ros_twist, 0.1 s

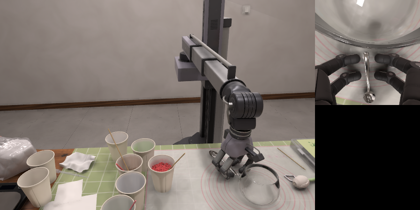R 37 1015 -3, 4 -7 -100, 90 44 0, 23, tips 18 -19 129, 18 20 129, -18 20 130, -18 -20 130. Camera 248 1573 501, 3 -91 -41, -100 -1 -5

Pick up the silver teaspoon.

twist: {linear: {x: 0.001, y: 0.004, z: -0.015}, angular: {x: -0.05, y: -0.03, z: 0.00}}
gripper: {position: 0.023}
thumb: {thumb_x: 0.000, thumb_y: 0.000, thumb_z: 0.000}
index: {index_x: 0.000, index_y: 0.000, index_z: 0.000}
middle: {middle_x: 0.000, middle_y: 0.000, middle_z: 0.000}
ring: {ring_x: 0.000, ring_y: 0.000, ring_z: 0.000}
